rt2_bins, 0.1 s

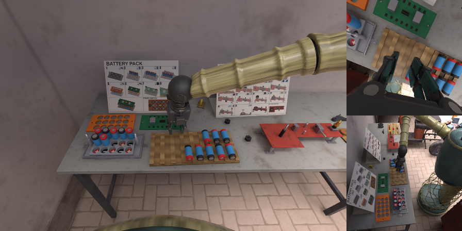R 598 107 151, 18 10 -98, 36 -93 -3, 36. Base. Camera 131 17 666, 71 16 -68, 21 -98 0

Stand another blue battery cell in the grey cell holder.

0 130 116 118 122 140 123 173 128 128 128
